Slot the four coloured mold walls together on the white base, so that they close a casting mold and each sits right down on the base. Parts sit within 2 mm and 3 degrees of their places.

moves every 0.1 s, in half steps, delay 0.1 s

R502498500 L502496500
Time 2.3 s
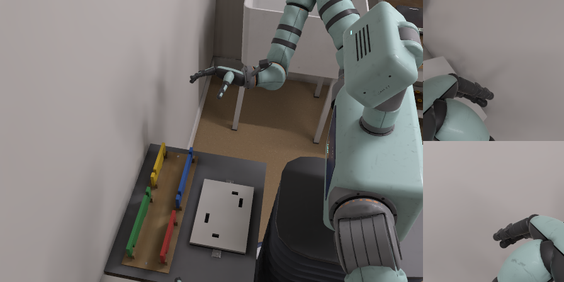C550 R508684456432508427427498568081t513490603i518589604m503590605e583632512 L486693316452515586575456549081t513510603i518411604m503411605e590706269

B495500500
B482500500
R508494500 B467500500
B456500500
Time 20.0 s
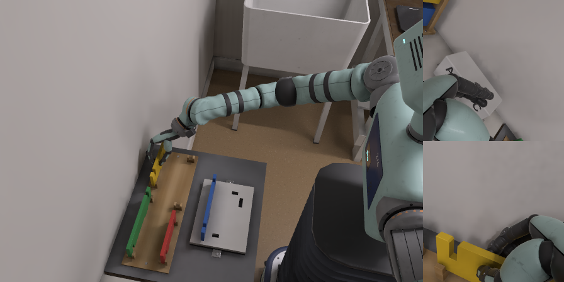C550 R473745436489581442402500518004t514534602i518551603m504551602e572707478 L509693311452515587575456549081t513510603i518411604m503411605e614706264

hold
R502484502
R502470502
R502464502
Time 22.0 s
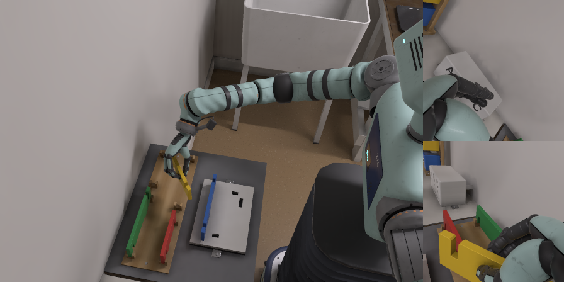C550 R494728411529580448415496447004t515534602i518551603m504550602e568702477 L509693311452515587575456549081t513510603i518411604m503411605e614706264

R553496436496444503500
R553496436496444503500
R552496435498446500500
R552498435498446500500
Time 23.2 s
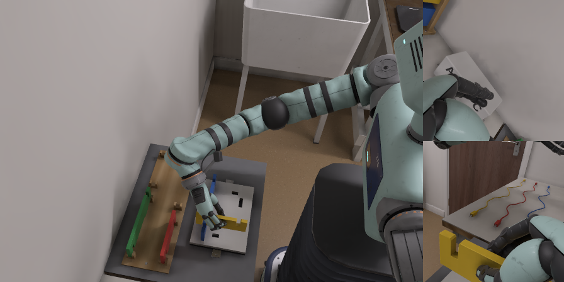C550 R520731380559580490494492401004t515534602i518551603m504550602e556696445 L509693311452515587575456549081t513510603i518411604m503411605e613706264

hold
R502502502498500500500
R502510502496498501500
R502516502
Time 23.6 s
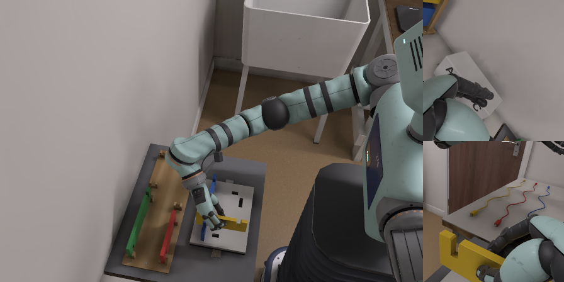C550 R520732380559580489494491401004t515534602i518551603m504550602e556697445 L509693311452515587575456549081t513510603i518411604m503411605e613706264

R503520504
R503522504
R504522501
R504520499
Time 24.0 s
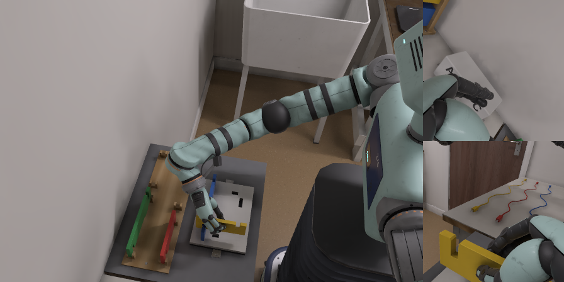C550 R520737380559580489495490401004t515534602i518551603m504550602e557698443 L509693311452515587575456549081t513510603i518411604m503411605e613706264

R502518502
R502516502
R502516502500502502500
R502514502
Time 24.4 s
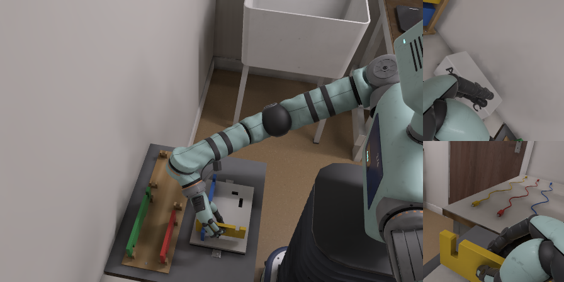C550 R520742380559580489494490401004t515534602i518551603m504550602e557699441 L509693311452515587575456549081t513510603i518411604m503411605e613706264

R502514502
R502512502
R502510502
hold
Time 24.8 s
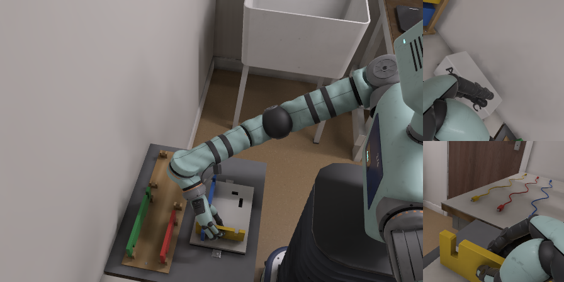C550 R520745380558581489494490401004t515534602i518551603m504550602e558700439 L509693311452515587575456549081t513510603i518411604m503411605e613706264

hold
Rt500509496i500495498m500496498
Rt500503499i500498500m500499500
Rt500499500i500501500m500501500
R502492502t500499500i500501500m500501500
R504478501500502500500t500498500i500502500m500502500
R502460502500506500500t500498500i500502500m500502500
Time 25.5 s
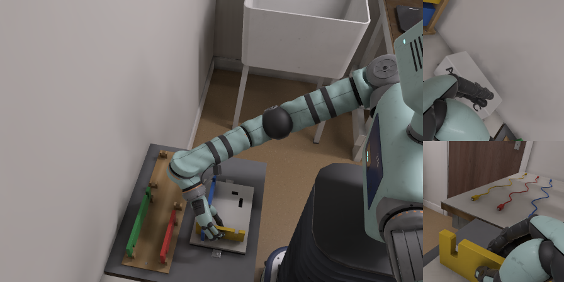C550 R520745380558581489494491401008t515532602i518553603m504551602e558700440 L509693311452515587575456549081t513510603i518411604m503411605e613706264

R493442505500516498500t500497500i500503500m500503500
R481430508499528496500t500496500
R467442511499540496500t499492501i500503501m500504502
R454464513499548496500t498492502m500504503
